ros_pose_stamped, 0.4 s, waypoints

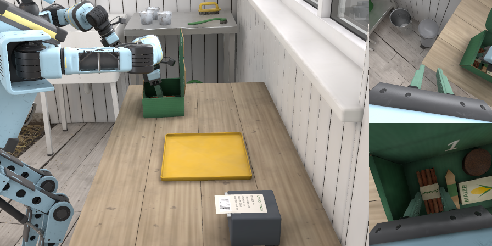R 593 -83 22, 20 -9 -98, -43 -90 0, 44. L 537 155 144, 45 -8 -89, -18 -98 -1, 30. Base. Camera -194 -1694 669, 45 80 -40, 87 -50 -3
right_pose: {position: {x: 0.5929, y: -0.0831, z: 0.0217}, orientation: {x: 0.970, y: -0.217, z: 0.107, w: 0.025}}
right_gripper: {position: 0.0444}
left_pose: {position: {x: 0.5366, y: 0.1550, z: 0.1438}, orientation: {x: 0.968, y: -0.090, z: 0.233, w: 0.018}}
left_gripper: {position: 0.0304}
base: {forward: 0.0000, left: 0.0000, turn_left: 0.000}

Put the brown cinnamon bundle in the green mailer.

right_pose: {position: {x: 0.5929, y: -0.0832, z: 0.0217}, orientation: {x: 0.970, y: -0.217, z: 0.106, w: 0.024}}
right_gripper: {position: 0.0594}
left_pose: {position: {x: 0.5369, y: 0.1549, z: 0.1436}, orientation: {x: 0.968, y: -0.090, z: 0.233, w: 0.018}}
base: {forward: 0.0000, left: 0.0001, turn_left: 0.000}
